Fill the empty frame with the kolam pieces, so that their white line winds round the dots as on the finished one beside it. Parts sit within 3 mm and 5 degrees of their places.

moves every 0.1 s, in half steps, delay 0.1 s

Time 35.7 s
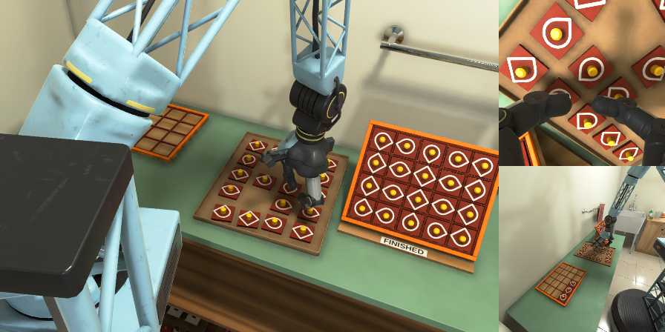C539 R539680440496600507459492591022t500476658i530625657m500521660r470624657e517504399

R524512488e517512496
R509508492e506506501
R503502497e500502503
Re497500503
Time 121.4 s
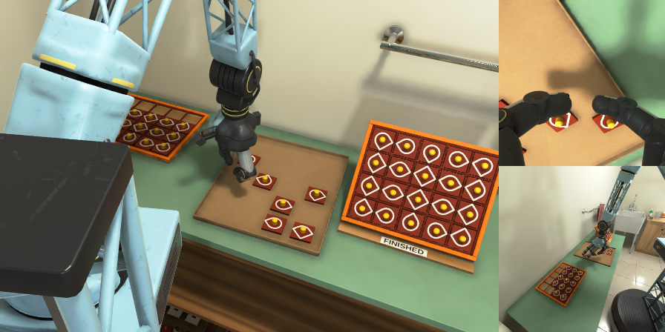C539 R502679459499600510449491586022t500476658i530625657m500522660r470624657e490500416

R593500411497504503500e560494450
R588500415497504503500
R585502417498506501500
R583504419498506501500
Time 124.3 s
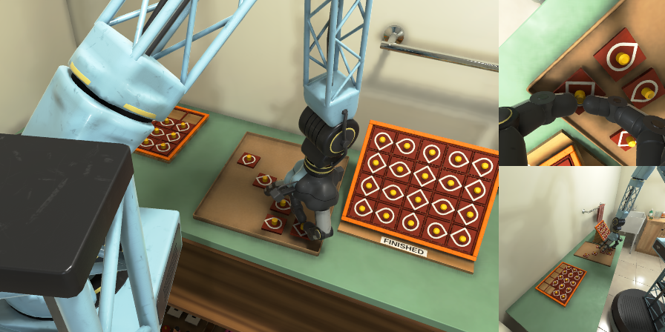C539 R540684422496600507456492589006t500483658i530614665m500512660r470615665e521504393

R460466536500486500500r500497502
R444464551500480500500
R425476569500476500500
R411494584500470500500
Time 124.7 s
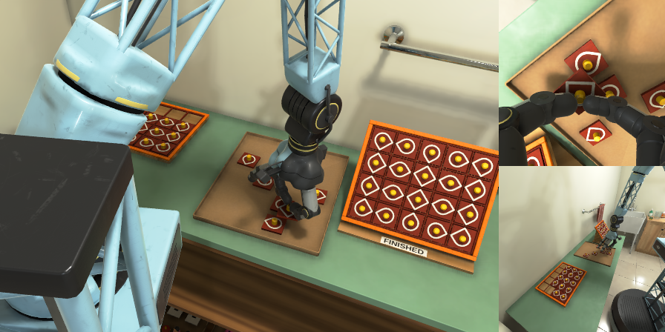C539 R530676431496600506446492584005t500483658i530611668m500512660r470611667e512498396

R406500590500468500500e438504564
R405500589500468500500e437506562
R403500587501468502500e440508557
R403500587501468502500e442510553
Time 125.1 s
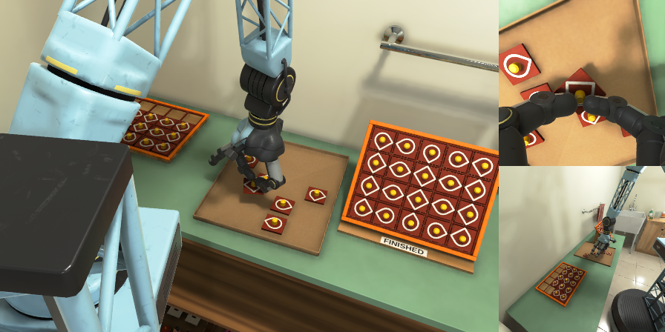C539 R510676450495600505427493568005t500483658i530611668m500512660r470611667e498498408

R405500589500466500500e443512550
R405500589500466500500e444514546
R405500589501468502500e446516544
R405498589501468502500e446518542
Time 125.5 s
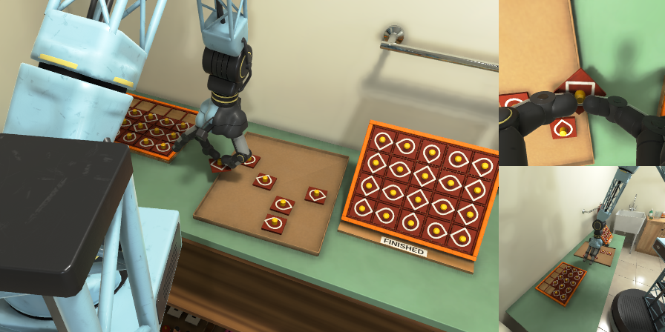C539 R489676469493600503413493548005t500483658i530611668m500512660r470611667e485501420

R403500587501468502500
R403500587500468500500
R405498589500468500500
R405500589501468502500
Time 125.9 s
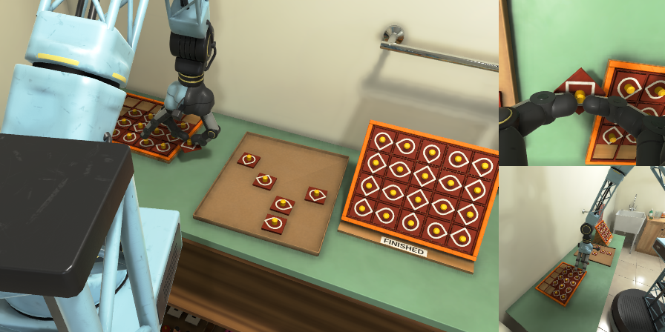C539 R468676488493600501404493526005t500483658i530611668m500512660r470611667e473506429

R406500587503468500500
R406500587503468500500
R403500587501468502500
R405500589501468502500
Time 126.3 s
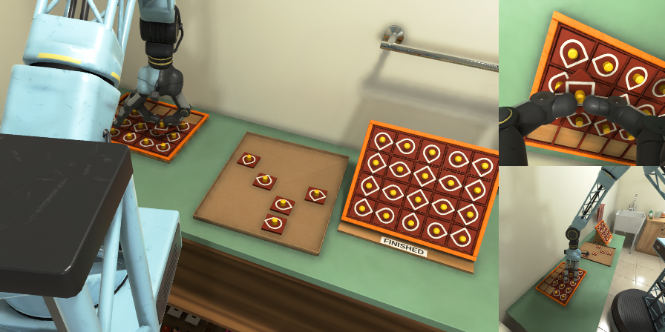C539 R447676507492600500400492502005t500483658i530611668m500512660r470611667e463513438

R406500587500468500500e451548541
R405500586502468499500
R410506582503470500500
R420512573501474502500
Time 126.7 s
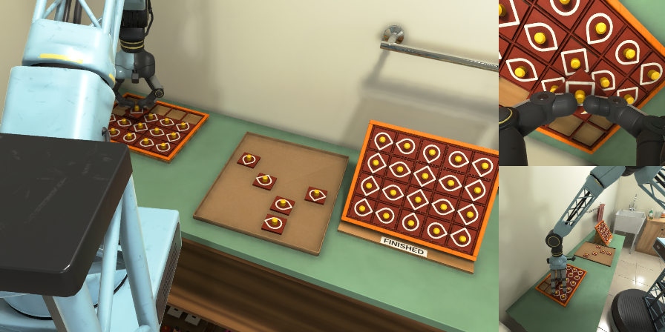C539 R426677526493600497403493477005t500483658i530611668m500512660r470611667e453524447

R437522559501478502500
R450528543503484500500
R472526526503490500500
R486518514
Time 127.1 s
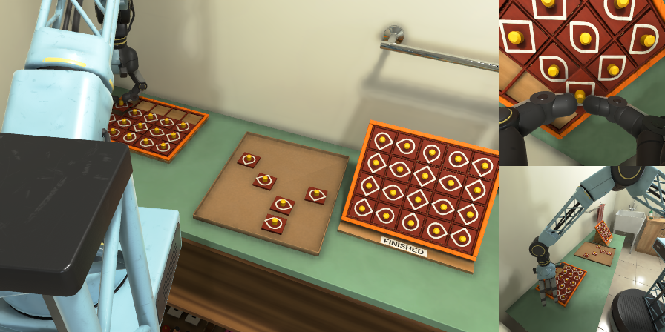C539 R413681537493600496407492463005t500483658i530611668m500512660r470611667e446538454

R495508507501498502500
hold
hold
hold
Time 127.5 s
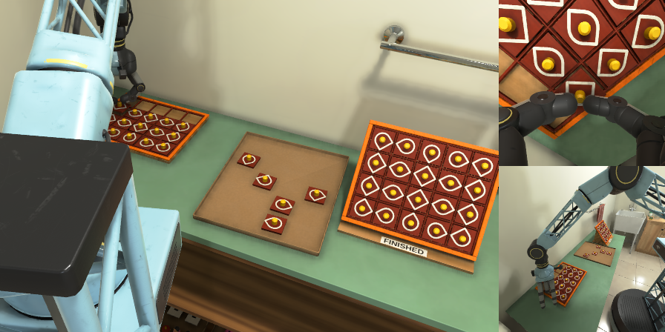C539 R412683538493600497408492462005t500483658i530611668m500512660r470611667e446541456

R498504501
R498508501
R497512500
R498512501502500499500
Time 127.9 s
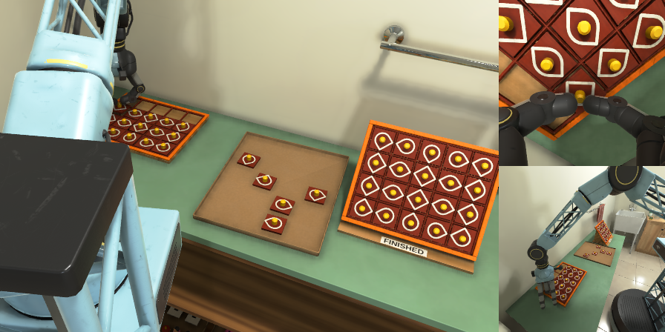C539 R412684539493600497408492462005t500483658i530611668m500512660r470611667e446542456

R500510500
R500508500
R502506499
hold
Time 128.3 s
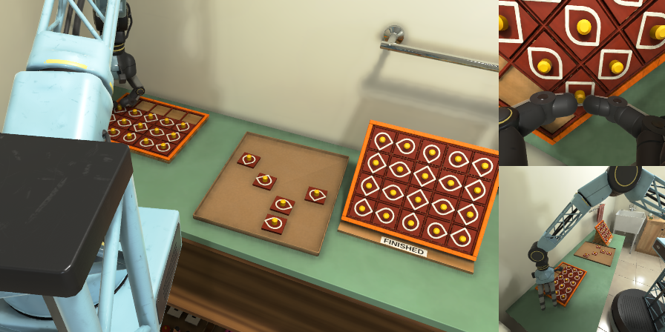C539 R412687539493600497408493462006t500483658i530611668m500512660r470611667e445543457

hold
R500500500m500498499r500499500
R500498500t500501500m500499500r500499500
Rt500499500m500501500r500501500
R502494499r500501500
R502484499t500498500m500502500
R503472500t500496500i500506496m500505500r500504496
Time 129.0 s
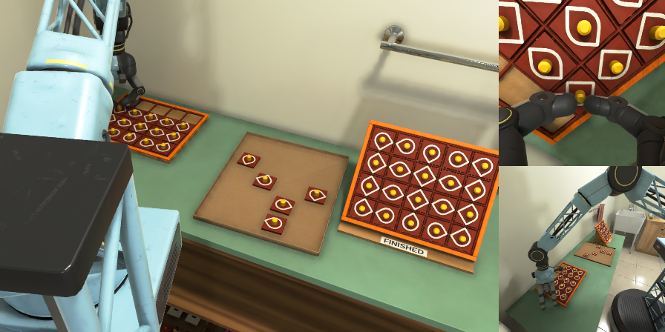C539 R412686539493600497408493462007t500482658i530611668m500512660r470612667e445542457

R511472494t500493500i500509493m500508500r500509493
R526480484t500495500i500510492m500508500r500511492
R547482472i500508493r500509493
R567480458i500506495
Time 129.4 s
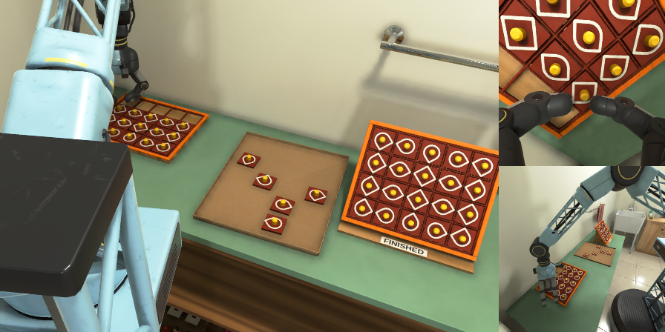C539 R416681536493600497408493462020t500477658i530620661m500520660r470621660e447538454

R589486442r500502498
R606496434r500503497
R613500430
R615500429498502501500r500504496e565460465
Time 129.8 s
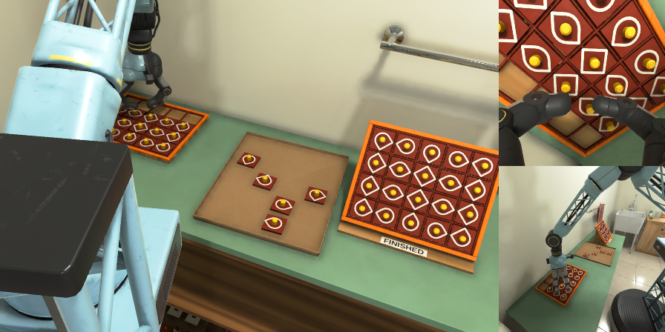C539 R436679524493600498408493462022t500476658i530624657m500522660r470622660e459527448

R614500427
R614500427
R615500429
R615500429
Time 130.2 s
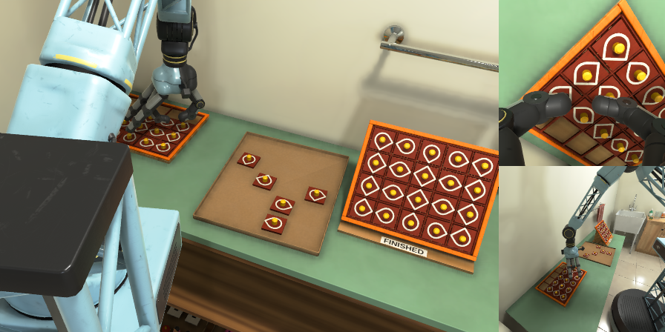C539 R461679508492600498408492462022t500476658i530624657m500522660r470622660e474519440

R615498429499502498500
R615500429
R613500430
R615500429
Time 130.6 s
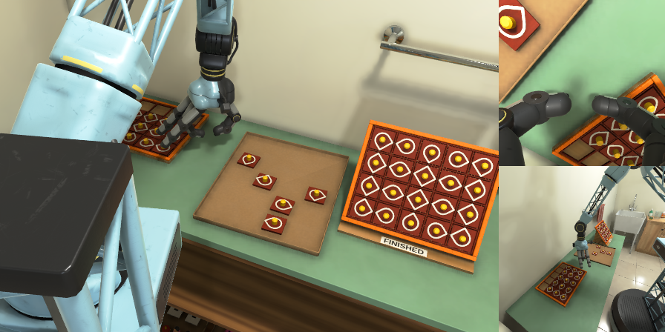C539 R486678493493600498407493463022t500476658i530624657m500522660r470622660e489514431

R614500427
R614500427e560492453
R615500429e559494452
R613500430500502500500e561496448
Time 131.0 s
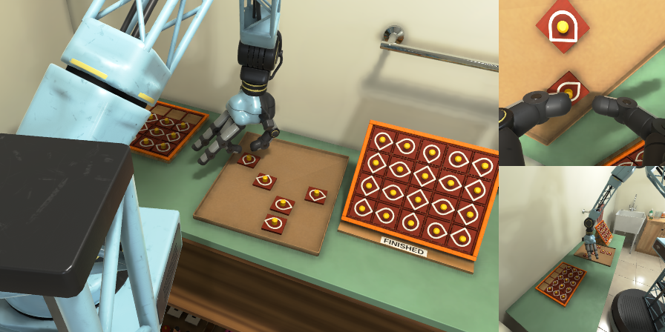C539 R510679478493600498407492463022t500476658i530624657m500522660r470622660e504511420

R614500427
R612500429
R606502434499502498500
R597506438
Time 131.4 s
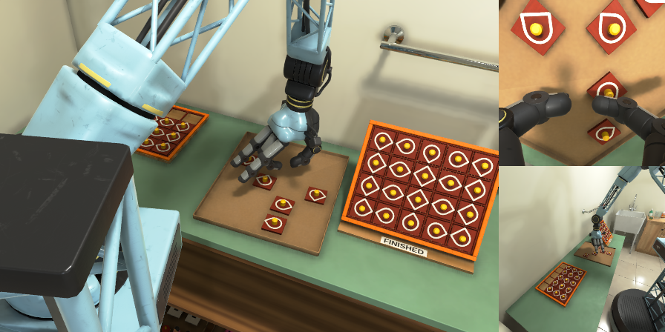C539 R535679463492600498407492464022t500476658i530624657m500522660r470622660e518511408

R577512452
R556514464
R535514479
R518510488
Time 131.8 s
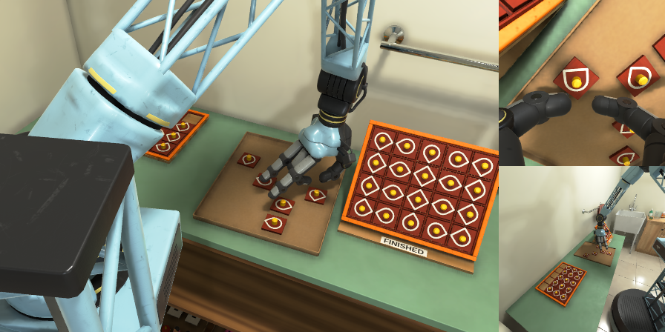C539 R550681453493600498407492464022t500476658i530624657m500522660r470622660e527514400

R506504495
R502500499
hold
hold
R497512503t500504500m500497500r500503497
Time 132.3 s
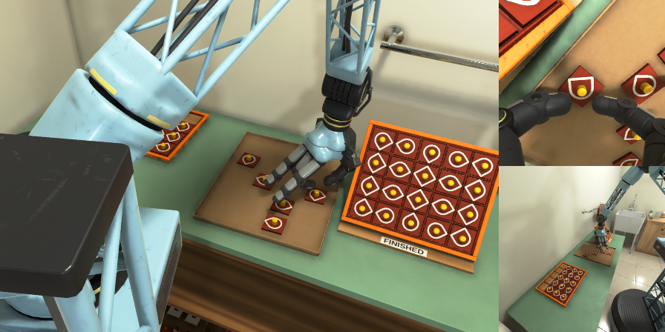C539 R552682452493600497407492464022t500476658i530624657m500522660r470622660e529515399

R495524504t500505500m500495500
R497528503498498501500m500495500
R498522501t500504500m500495500
R497514500500500500500t500503500m500495500
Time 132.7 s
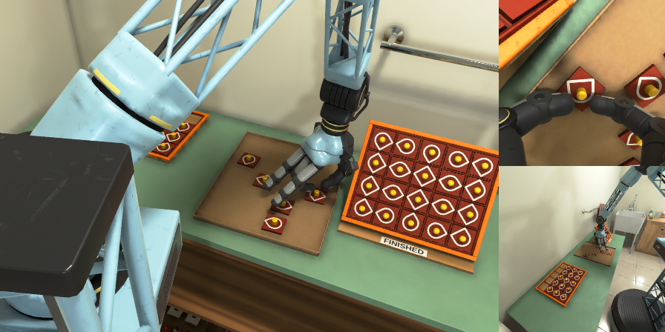C539 R551686453492600497407492464015t500480658i530624657m500518660r470621660e530518402

Rt500503500m500495500
R500500500t500504500m500495500
R502500499t500504500m500495500
Rt500500499m500499499
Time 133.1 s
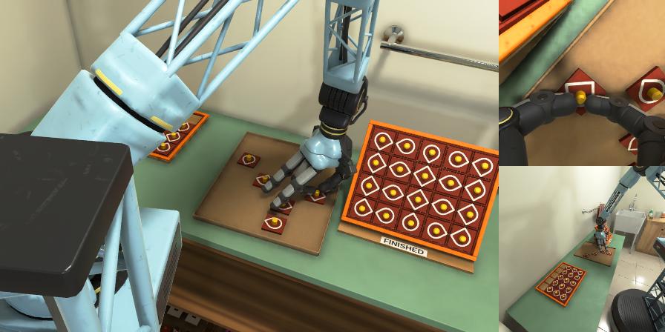C539 R551688453492600497407492464007t500483658i530624657m500513660r470621660e531519403

Rt500500499i500496503m500497498r500501499
R500498500i500493506r500499501
R500494500t500502499i500493506m500496499r500498502
R500482500i500493506r500498501
R498472501i500494505m500497499r500498501
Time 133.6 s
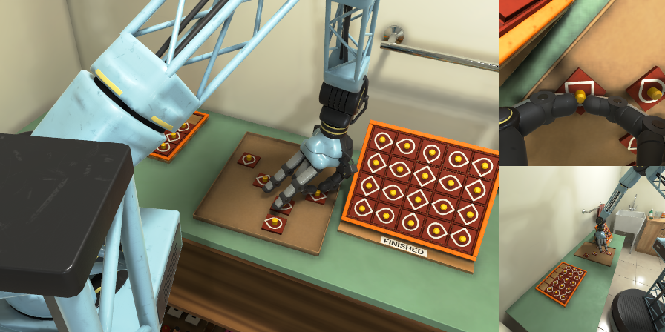C539 R551687453492600497407492464006t500483658i530619662m500512660r470619662e530518402

R489468509i500496503r500499501
R476470518r500495504
R455466534i500500499
R436464548i500499500r500498501
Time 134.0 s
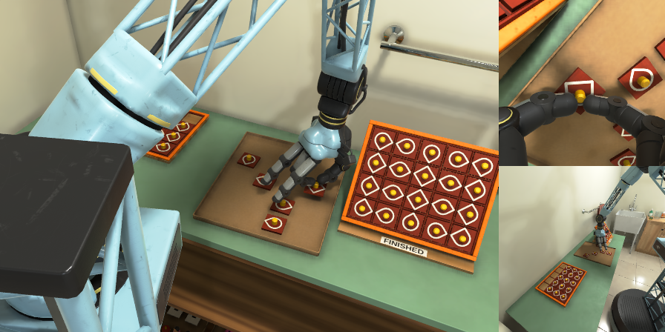C539 R549681454493600497407492464005t500483658i530613666m500512660r470617664e527514401

R411478565500502500500i500498501r500500499e442482545
R397492577r500499500
R391500582r500497502
R391500582500502500500
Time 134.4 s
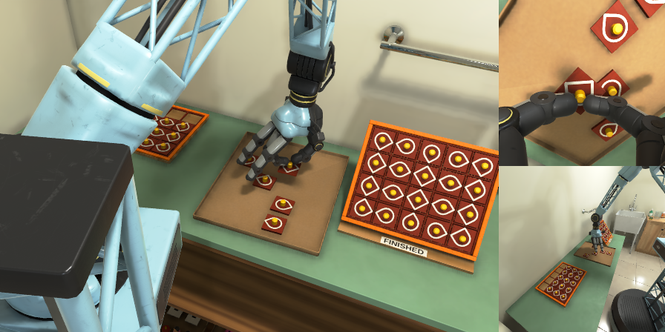C539 R531676467493600497407492465005t500483658i530612667m500512660r470613666e516510409

R390500580
R388500581
R390500583
R391500582500502500500
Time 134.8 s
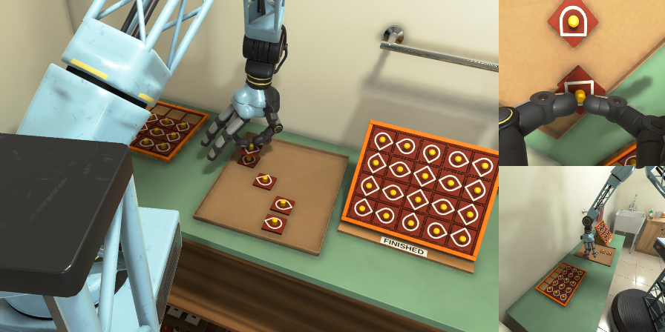C539 R507676485493600497406492466005t500483658i530611667m500512660r470611668e503512422

R391500582e432518553
R391500582501502502500e433520550
R391498582
R391500582
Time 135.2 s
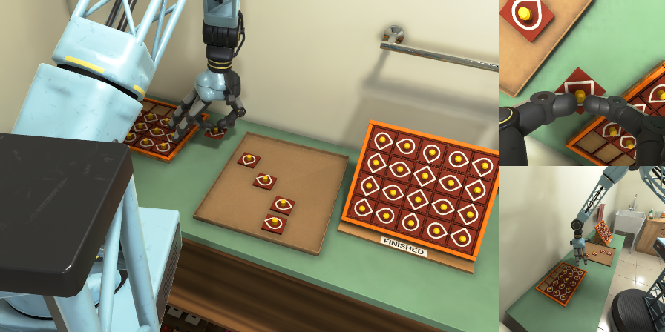C539 R483676503493600497406492467005t500483658i530611667m500512660r470611668e488516433

R390500580
R391500582500502500500
R391500582
R391500582
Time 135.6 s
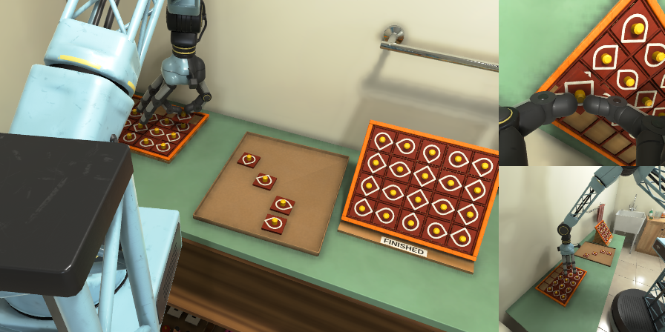C539 R460676520493600496406492468005t500483658i530611667m500512660r470611668e474523443

R390500580503502500500
R391500579
R399504575
R409512569
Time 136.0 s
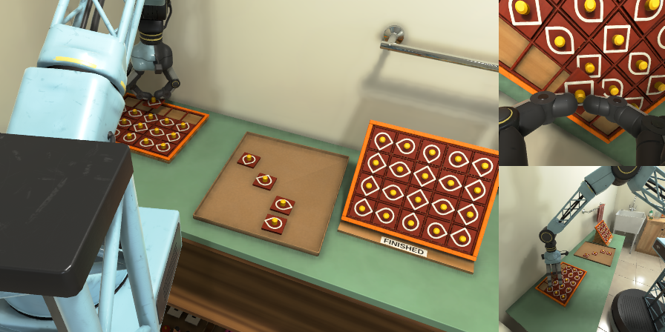C539 R436676538493600497405492469005t500483658i530611667m500512660r470611668e459534452

R428522554501502502500
R446528539
R468526524
R482518512
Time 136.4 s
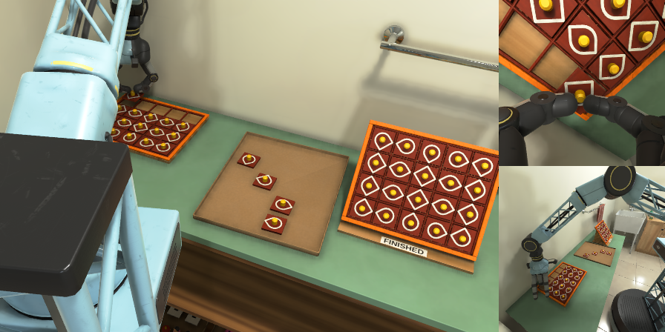C539 R419681550492600496405492470005t500483658i530611667m500512660r470611668e449548459

R494508505
hold
hold
R500504500502500499500
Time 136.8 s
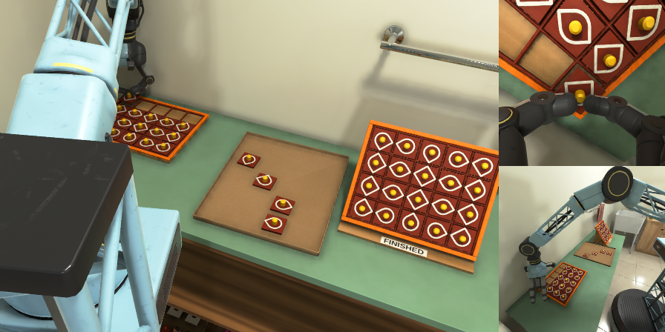C539 R417683551492600497405492470005t500483658i530611667m500512660r470611668e447551460

R500510500
R500514500
R503514500
R502512499
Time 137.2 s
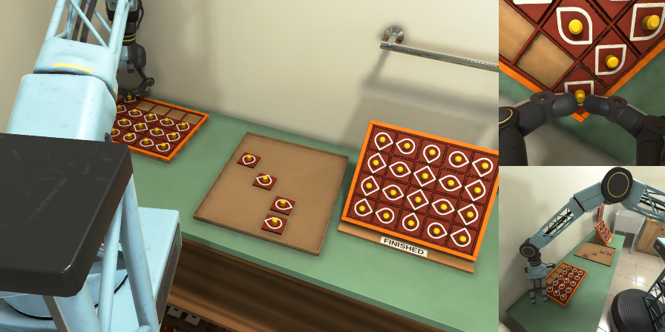C539 R417685552493600498405492470005t500483658i530611667m500512660r470611668e447552460

R500508500
R500504500
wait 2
Rt500501500m500498499
R500500500t500500501m500499500
R500498500t500499500m500501500
R500496500
R500484500t500498500m500502500
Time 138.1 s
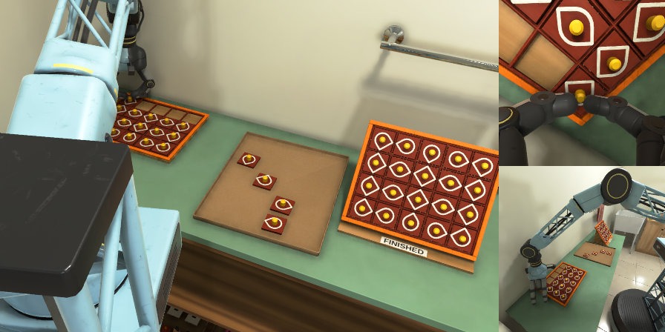C539 R417687551493600498405492470006t500483658i530611667m500512660r470611668e447553461

R502474499t500496500i500506496m500506500r500506496
R510474490t500493500i500509493m500509500r500510493
R519480476i500510492r500511492e507462484
R537480460501500502500t500497500i500508494r500508493
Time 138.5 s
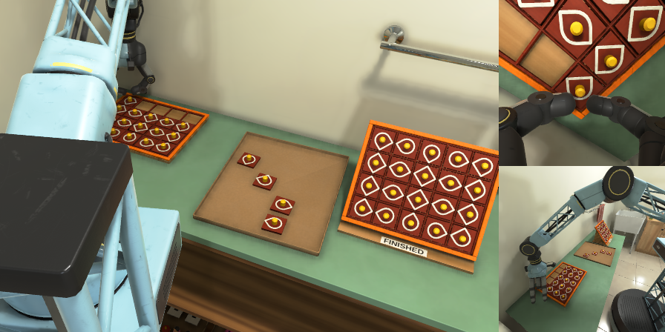C539 R418682551493600498405492470014t500479658i530615664m500517660r470616665e448549459

R551480440i500506496
R572488420503502500500r500503497
R582496404503504500500r500503497
R587500398501504502500i500501499r500503497
